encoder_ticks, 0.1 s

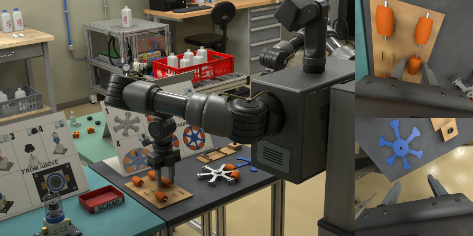R joints 109 37 -113 131 -72 4 -68, 409 -244 952, 0 0 -100, 94 -34 0, 70. L joints 99 27 -121 106 -63 1 -17, 497 219 865, 0 0 -100, -7 -100 0, 42. Torso joints 733. Base. Camera -805 1187 1697, 73 -58 -34, -64 -77 -5
3285,2469,763,3544,1232,2090,1273,70,3177,2359,675,3256,1336,2054,1855,42,733,0,0,2048

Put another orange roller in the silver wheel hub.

3285,2469,763,3544,1232,2090,1272,70,3177,2359,674,3255,1336,2055,1854,22,732,0,0,2048
